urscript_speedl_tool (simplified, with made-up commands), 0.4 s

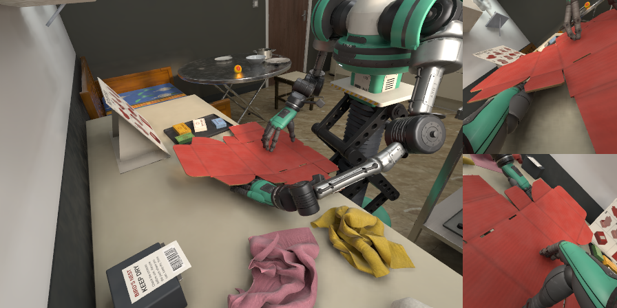R 155 480 797, -3 100 -1, -86 -3 -52, 96, tips 15 -13 123, 21 102 125, 4 106 125, -13 107 122, -28 104 102. L 42 538 539, -22 94 26, 60 34 -72, 28, tips 54 -104 75, 26 -141 100, 4 -153 102, -18 -145 98, -40 -122 85. Base. Camera 1298, -4 54 84, 100 8 0

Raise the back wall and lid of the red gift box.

right: speedl(in_tool([0.000, 0.000, 0.002, 0.00, 0.00, 0.00]), a=5)
right: rq_move(0)
right: set_thumb([0.000, 0.000, 0.000])
right: set_index([0.000, 0.000, 0.000])
right: set_middle([0.000, 0.000, 0.000])
right: set_ring([0.000, 0.000, 0.000])
right: set_little([0.000, 0.000, 0.000])
left: speedl(in_tool([-0.002, -0.088, 0.013, 0.00, 0.07, 0.23]), a=5)
left: rq_move(177)
left: set_thumb([0.007, 0.002, -0.003])
left: set_index([0.000, 0.000, 0.000])
left: set_middle([0.000, 0.000, 0.000])
left: set_ring([0.000, 0.000, 0.000])
left: set_little([0.000, 0.000, 0.000])
set_base([0.000, 0.000, 0.000])
